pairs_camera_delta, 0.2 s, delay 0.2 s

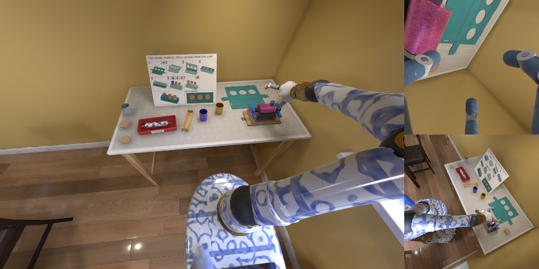R 379 -218 699, -7 -28 96, -5 -96 -29, 86, tips 0 -51 146, 44 26 146, -44 25 147. Base. Camera 643, 0 -58 -82

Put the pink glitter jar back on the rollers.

position x=-1 y=-8 z=-9 rotation rx=+0.3 ry=-0.4 rz=-0.1 grip=+1 thumb thumb_x=+0 thumb_y=+0 thumb_z=+0 index index_x=+0 index_y=+0 index_z=+0 middle middle_x=+0 middle_y=+0 middle_z=+0 | base forward=+0 left=+0 turn_left=+0.0
